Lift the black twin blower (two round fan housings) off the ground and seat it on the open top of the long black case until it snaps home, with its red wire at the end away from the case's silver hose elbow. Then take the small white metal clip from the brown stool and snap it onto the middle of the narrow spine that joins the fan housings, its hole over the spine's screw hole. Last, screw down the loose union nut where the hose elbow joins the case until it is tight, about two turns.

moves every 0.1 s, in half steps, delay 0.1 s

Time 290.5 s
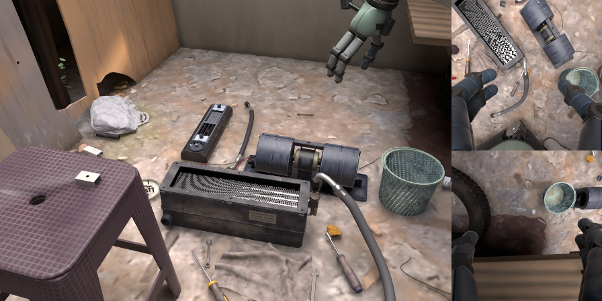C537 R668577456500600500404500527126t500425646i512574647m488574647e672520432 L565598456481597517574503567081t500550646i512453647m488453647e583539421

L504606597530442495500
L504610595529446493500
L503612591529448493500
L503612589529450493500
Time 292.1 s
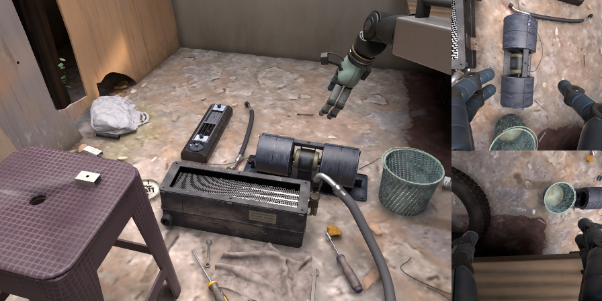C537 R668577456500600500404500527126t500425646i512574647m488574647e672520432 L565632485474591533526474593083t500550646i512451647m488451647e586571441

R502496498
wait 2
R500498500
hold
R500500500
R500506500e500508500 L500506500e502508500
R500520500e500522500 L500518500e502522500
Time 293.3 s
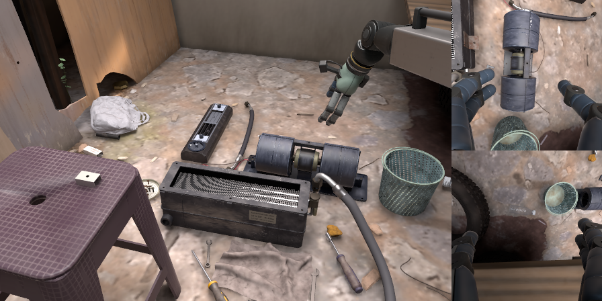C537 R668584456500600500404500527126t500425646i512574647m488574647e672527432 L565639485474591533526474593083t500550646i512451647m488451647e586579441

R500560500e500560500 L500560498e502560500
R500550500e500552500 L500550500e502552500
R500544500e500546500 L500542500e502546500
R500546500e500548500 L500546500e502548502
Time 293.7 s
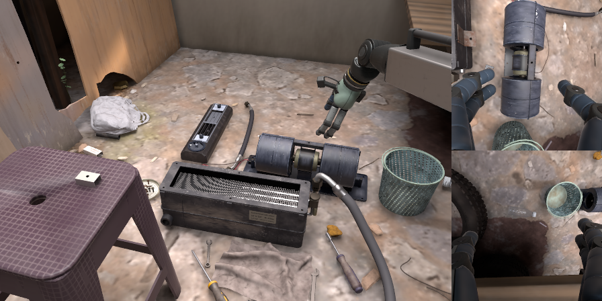C537 R668594456500600500404500527126t500425646i512574647m488574647e672537432 L565649485474591533526474593083t500550646i512451647m488451647e586588441

R500548500e500550500 L500548500e502552500
R500550498e500554500 L500550500e502554500
R500554498e500556498 L500554500e502556500
R502548498e500550500 L502548500e500552500
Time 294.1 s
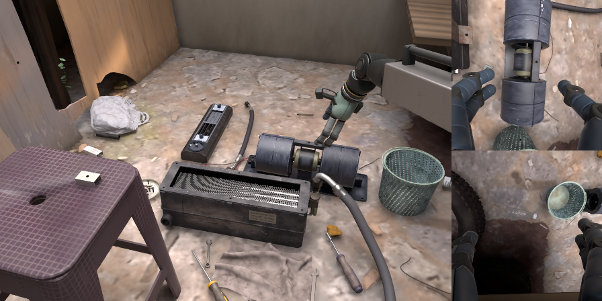C537 R668602456500600500404500527126t500425646i512574647m488574647e672545432 L565657485474591533526474593083t500550646i512451647m488451647e586596441

R502546500e500548500 L502544500e502548500
R502538500e500542502 L500536500e500542500
R500524500 L500524500
R500510500
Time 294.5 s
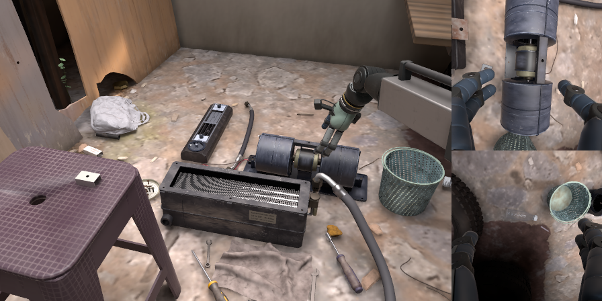C537 R668609456500600500404500527126t500425646i512574647m488574647e672552432 L565664485474591533526474593083t500550646i512451647m488451647e586603441

hold
hold
L497516507502498502500
L495534517505498503500
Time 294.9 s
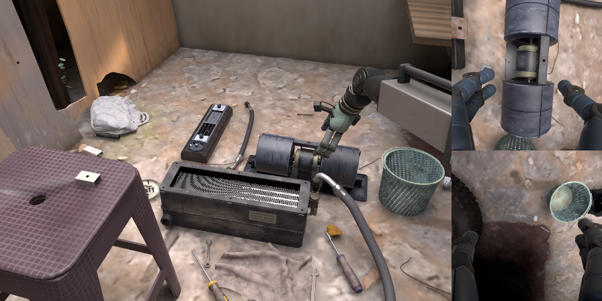C537 R668610456500600500404500527126t500425646i512574647m488574647e672553432 L565665485474591533526474593083t500550646i512451647m488451647e586604441

L488558528507498505500
L484576535507500505500
L478588538
L474590539
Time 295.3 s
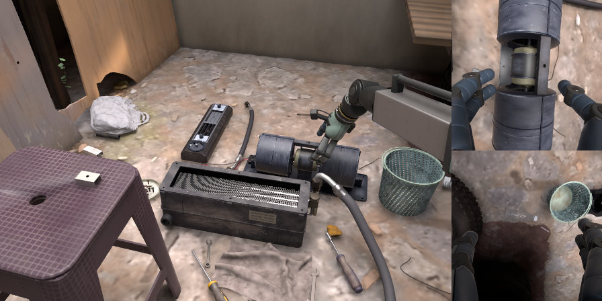C537 R668610456500600500404500527126t500425646i512574647m488574647e672553432 L563676490472589535526472592083t500550646i512451647m488451647e585615445

L475580535502500502500
L478566528
L483548519
L488532512
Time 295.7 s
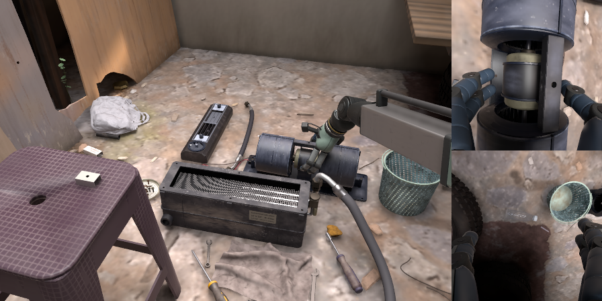C537 R668610456500600500404500527126t500425646i512574647m488574647e672553432 L559688495471589536526471592083t500550646i512451647m488451647e582626450

L493516507
hold
hold
Lt500494500i500504500m500504500
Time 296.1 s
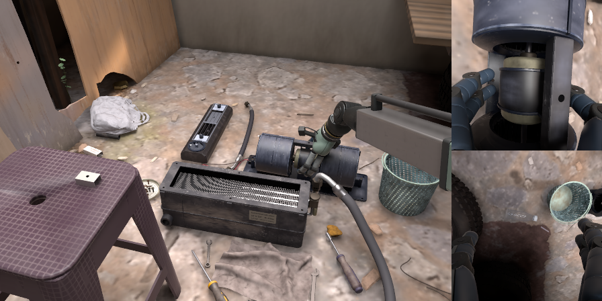C537 R668610456500600500404500527126t500425646i512574647m488574647e672553432 L558691496471589536526471592083t500550646i512451647m488451647e581628451

L500498500
Li500504500m500504500
Li500504500m500504500
Li500504500m500504500
Lt500499500i500504500m500504500
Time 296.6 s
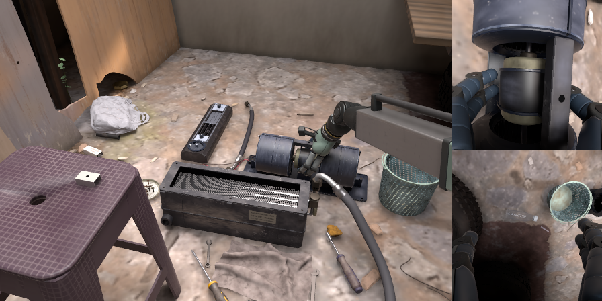C537 R668610456500600500404500527126t500425646i512574647m488574647e672553432 L558691496471589536526471592072t500545646i512456647m488456647e581628451

Lt500496500i500504500m500504500
Lt500496500i500505500m500505500
Lt500495500i500505500m500505500
Lt500499500i500505500m500500499
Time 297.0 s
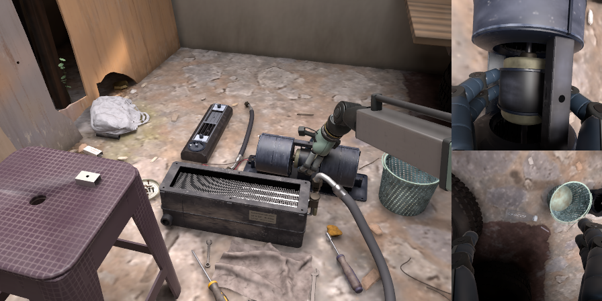C537 R668610456500600500404500527126t500425646i512574647m488574647e672553432 L558691496471589536526471592064t500541646i512460647m488460647e581628451

Lt500485497i500511498m500511498
Lt500469492i500523495m500524495
Lt500457484i500533491m500534491
hold
Lt500457484i500535490m500535491
hold
Lt500458484
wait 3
L498482500
L494466501
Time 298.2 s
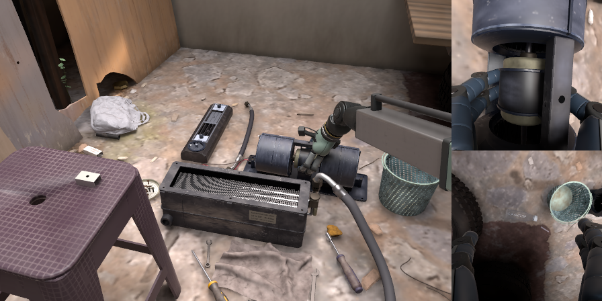C537 R668610456500600500404500527126t500425646i512574647m488574647e672553432 L558691496471589536526471592060t500539645i512462647m488461646e581628451

L489442498
L485416494
L483388485
L480374475
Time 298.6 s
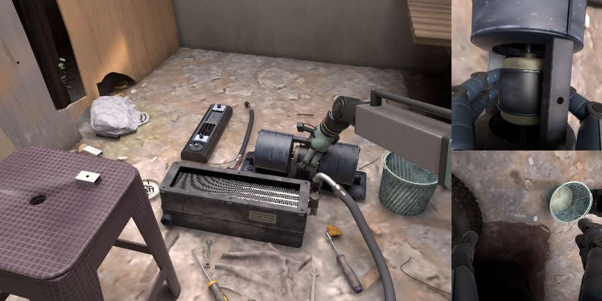C537 R668610456500600500404500527126t500425646i512574647m488574647e672553432 L556684496471589536526471592060t500538645i512461647m488461647e579620450

L476364467502498500500
L474364464
L465366461
L457372459500498502500
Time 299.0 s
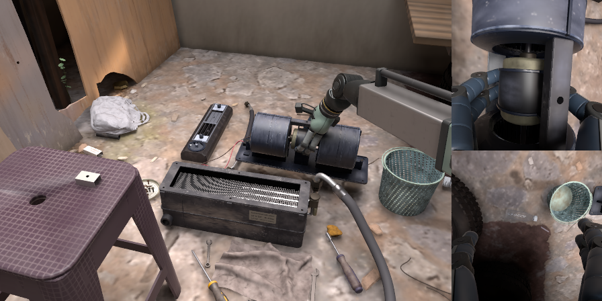C537 R668610456500600500404500527126t500425646i512574647m488574647e672553432 L552664491471589536526471592060t500538645i512461647m488461647e576602444

L438386456500496502500
L419404453
L401428452500496500500
L387450452
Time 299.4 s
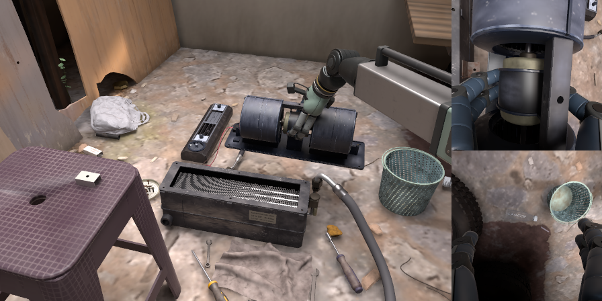C537 R668610456500600500404500527126t500425646i512574647m488574647e672553432 L542648483470589535524471593060t500538645i512461647m488461647e567590438

L381470453500496500500
L377482456
L375488458
L378490459500498502500
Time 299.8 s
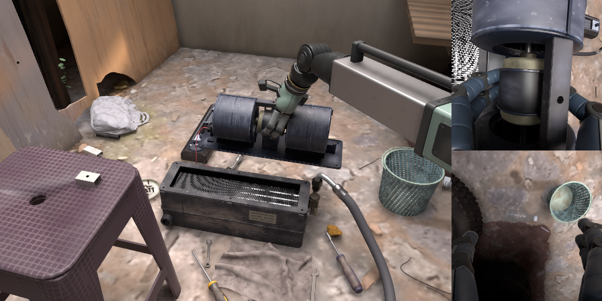C537 R668610456500600500404500527126t500425646i512574647m488574647e672553432 L522644476470589534522471593060t500538645i512461647m488461647e550588432

L397490464
L422490472500496502500
L454490481
hold
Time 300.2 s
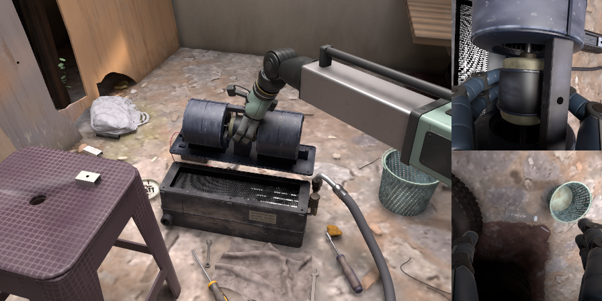C537 R668610456500600500404500527126t500425646i512574647m488574647e672553432 L506645471469589534521472593060t500538645i512461647m488461647e538588429

L493488495
hold
hold
hold
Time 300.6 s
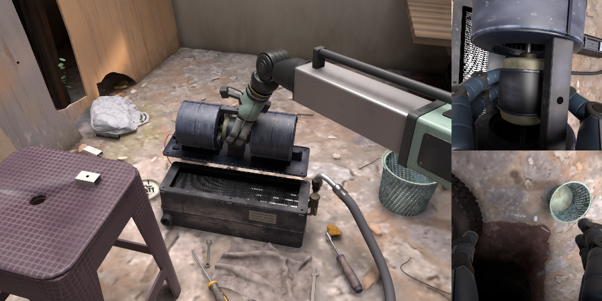C537 R668610456500600500404500527126t500425646i512574647m488574647e672553432 L504645470468589534521472594060t500538645i512461647m488461647e537588429

hold
L504486499
L504484499
L504484499502502500500
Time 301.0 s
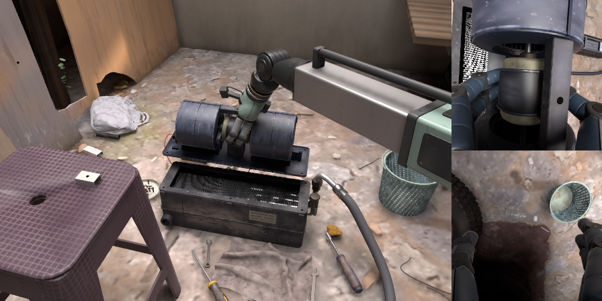C537 R668610456500600500404500527126t500425646i512574647m488574647e672553432 L504645470468589534521472594060t500538645i512461647m488461647e537588429

hold
hold
hold
hold
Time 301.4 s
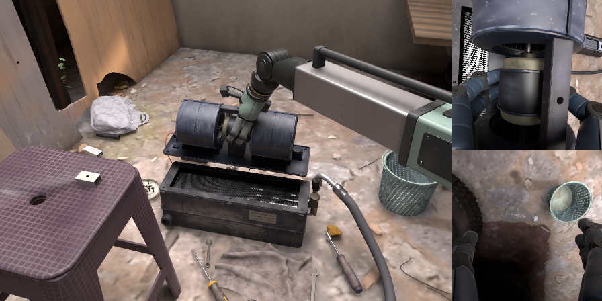C537 R668610456500600500404500527126t500425646i512574647m488574647e672553432 L504644470469589534522471593060t500538645i512461647m488461647e537588429

hold
L496494466
L489502435
L485508407
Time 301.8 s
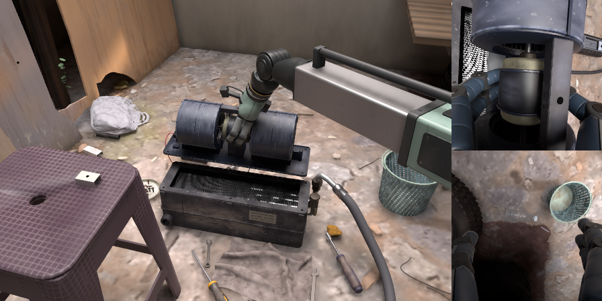C537 R668610456500600500404500527126t500425646i512574647m488574647e672553432 L504645469469589535522471593060t500538645i512461647m488461647e537588425

L484510401
L490514415
L493520432
L499524460
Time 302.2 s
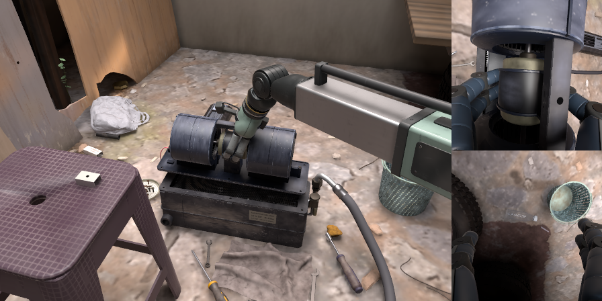C537 R668610456500600500404500527126t500425646i512574647m488574647e672553432 L501649454469589535522471593060t500538645i512461647m488461647e535592412

L502526477
L507522491
L507516495
L508510497
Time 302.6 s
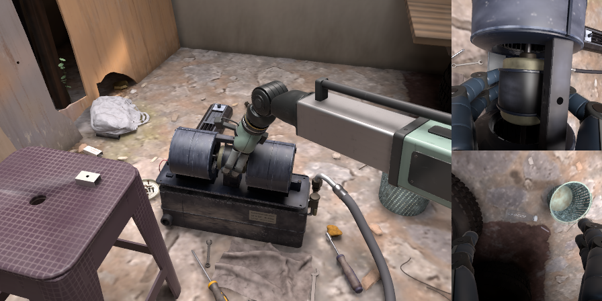C537 R668610456500600500404500527126t500425646i512574647m488574647e672553432 L501654450469589535522471593060t500538645i512461647m488461647e536596410

L506508497
L504504499
L502504500
L502512500
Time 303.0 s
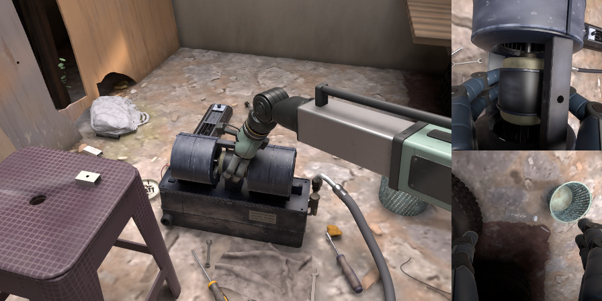C537 R668610456500600500404500527126t500425646i512574647m488574647e672553432 L502657450469589534522471593060t500538645i512461647m488461647e536598409

L502520500
L502520498
hold
hold
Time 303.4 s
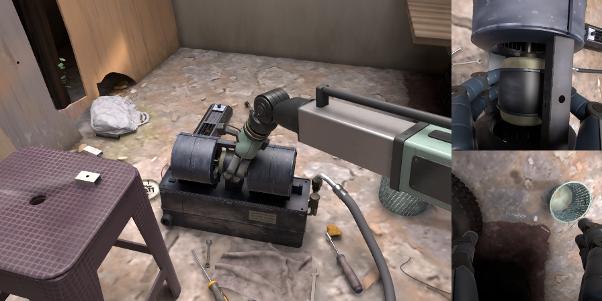C537 R668610456500600500404500527126t500425646i512574647m488574647e672553432 L502657450468588535522471593060t500538645i512462646m488461646e537599409

L500520498t500467490i500527494m500527494
L500516498t500488498i500509499m500509499
L500510500t500501500i500499500m500499500
L500504500t500502500i500496500m500496500
L500498500t500504500i500495500m500495500
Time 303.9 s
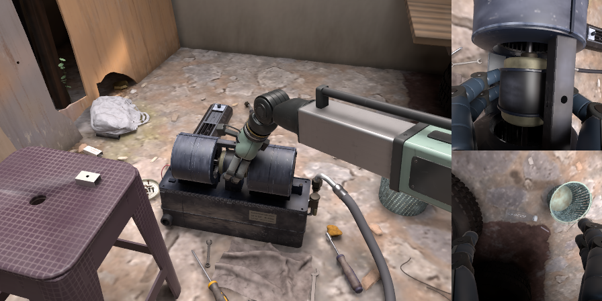C537 R668610456500600500404500527126t500425646i512574647m488574647e672553432 L502658450469588535522471593065t500542645i512460646m488460646e536599410

L502486498t500510500i500488500m500488500
L505476495t500511500i500491500m500492500
L511468490t500506500m500495500
L516456485i500499500
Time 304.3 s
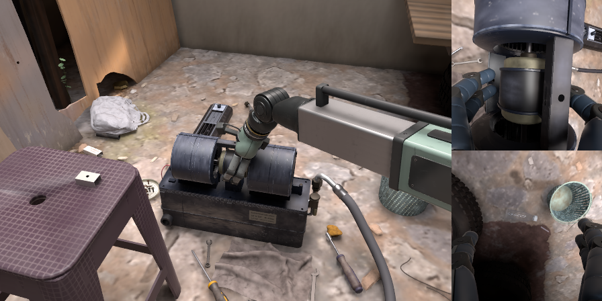C537 R668610456500600500404500527126t500425646i512574647m488574647e672553432 L502655449469588535522471593084t500552645i512451647m488451646e537597409

L521442478
L527418467
L530396459t500492501i500506500m500507500
L518382448497502505500t500487501i500512500m500513500
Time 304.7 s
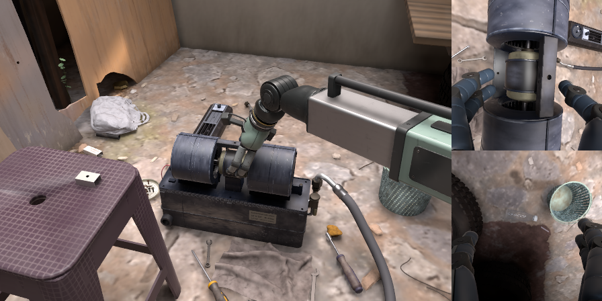C537 R668610456500600500404500527126t500425646i512574647m488574647e672553432 L506644445469588535522471593081t500550645i512452647m488452646e541587404

L498380441493504509500i500512500m500512500
L471384438490506514500t500493500i500512500m500512500
L451390437487506518500t500491500i500512500m500512500
L437394436487506520500t500489500i500512500m500512500
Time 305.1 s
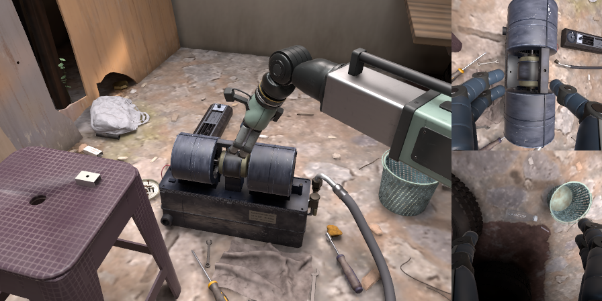C537 R668610456500600500404500527126t500425646i512574647m488574647e672553432 L503625435464588532526476594053t500537646i512466647m488467646e542572397

L431396437486508523500t500489500i500505500m500505500
L428398435486508523500t500494500i500505500m500505500
L429398437486508523500t500496499
L426400435486506523500t500488496i500511498m500511498
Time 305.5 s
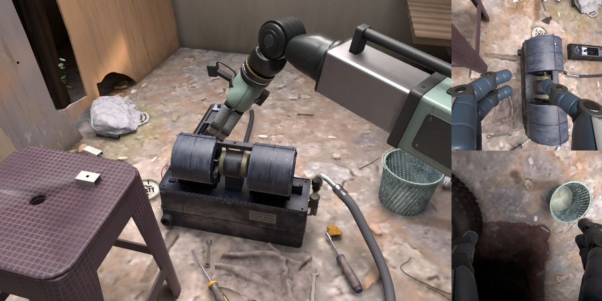C537 R668610456500600500404500527126t500425646i512574647m488574647e672553432 L492609425455585527532487594035t500527646i512474647m488475646e537560391

L424406432486508523500t500494498i500503499m500503499
L417422425486508523500t500502501i500499500m500498500
L409442418486508523500
L405464414486508523500m500497501
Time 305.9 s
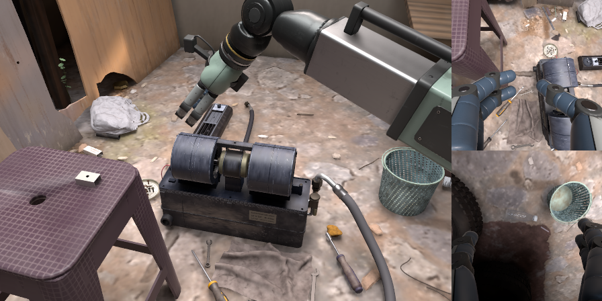C537 R668610456500600500404500527126t500425646i512574647m488574647e672553432 L478595413446581523538499593030t500524645i512477646m488477646e530551383

L400480411487508522500
L398492410487506522500
L397498408487506522500
L397498408486506523500
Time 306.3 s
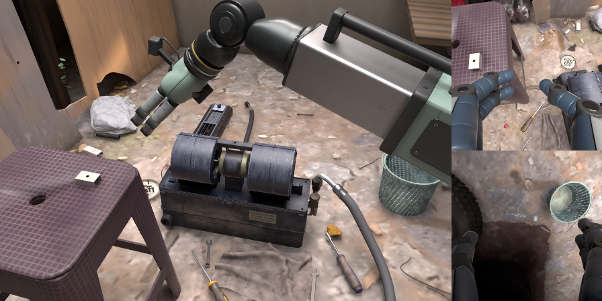C537 R668610456500600500404500527126t500425646i512574647m488574647e672553432 L461593398437575520541511591033t500525646i512476646m488475646e520552373

L400498409486508523500
L414498423489506518500
L435498440492504513500
L462498466495502509500
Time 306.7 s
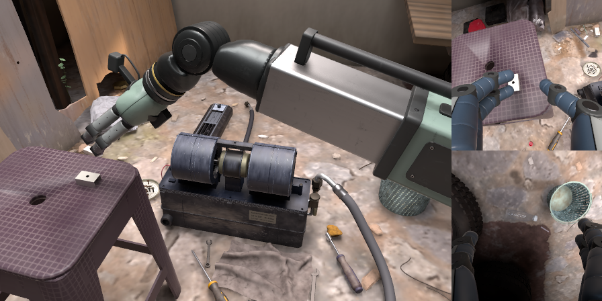C537 R668610456500600500404500527126t500425646i512574647m488574647e672553432 L446593385430570517543521588033t500525646i512476646m488475646e511555364

L483498483
hold
hold
hold
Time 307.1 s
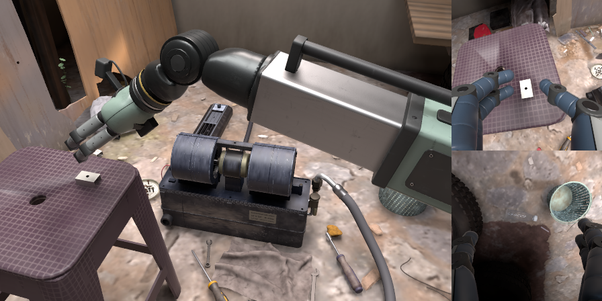C537 R668610456500600500404500527126t500425646i512574647m488574647e672553432 L444593383429568517542523588033t500525646i512476646m488475646e510556362

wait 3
L502498502
hold
hold
L495510497500502500500
L489524496500504500500
L483540493500506500500
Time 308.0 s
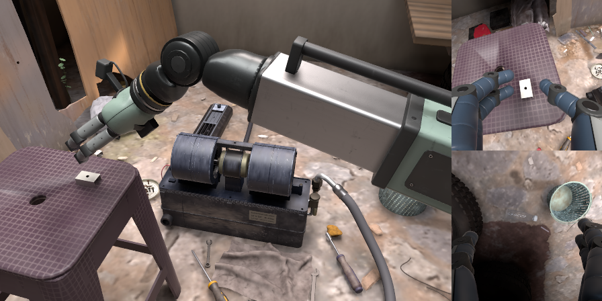C537 R668610456500600500404500527126t500425646i512574647m488574647e672553432 L443595382429568517543523587033t500525646i512476646m488475646e509557362

L481548495500506500500
L483550497
L484544501
L490534502
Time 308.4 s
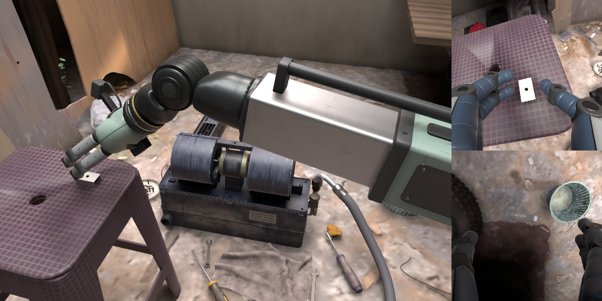C537 R668610456500600500404500527126t500425646i512574647m488574647e672553432 L440603382430568519546523586033t500525646i512476646m488475646e506564361

L494524501
L498516500
L500512500
hold
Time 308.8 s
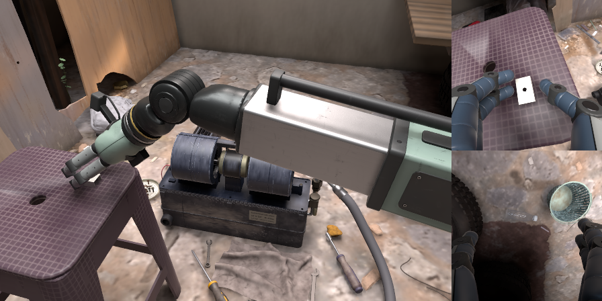C537 R668610456500600500404500527126t500425646i512574647m488574647e672553432 L439607382430568519546523586033t500525645i512476646m488475646e505567361

hold
hold
Lt500496500i500504500m500505500
hold
Lt500496500i500504500m500505500
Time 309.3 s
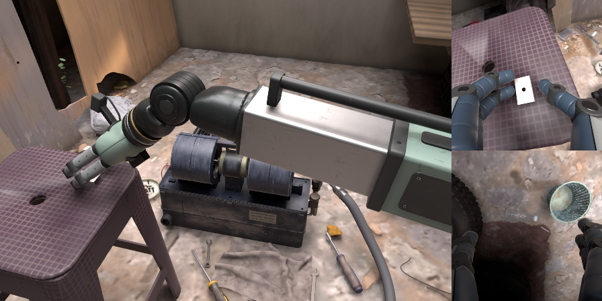C537 R668610456500600500404500527126t500425646i512574647m488574647e672553432 L439607382429568520546522586027t500522645i512478646m488479647e505567361

Lt500496500i500504500m500505500
Lt500496500i500504500m500505500
Lt500496500i500504500m500505500
Lt500499500i500504500m500505500
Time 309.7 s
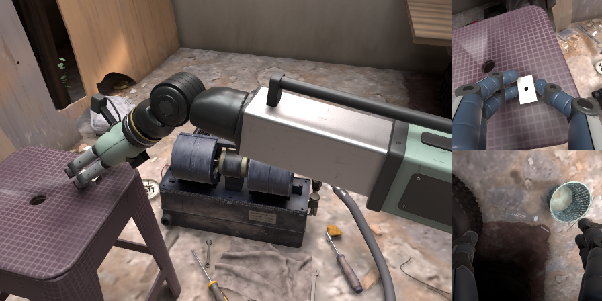C537 R668610456500600500404500527126t500425646i512574647m488574647e672553432 L439607382430568519546523586018t500518645i512483646m488483647e505567361

Lt500502500i500504500m500500499
Li500504500m500500499
Li500504500
Li500504500
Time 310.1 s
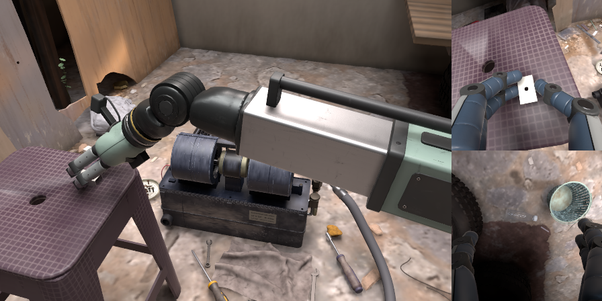C537 R668610456500600500404500527126t500425646i512574647m488574647e672553432 L439607382430568519545523586017t500519645i512487646m488483646e505567361

Li500504500
Li500504500
Li500504500
Li500504500
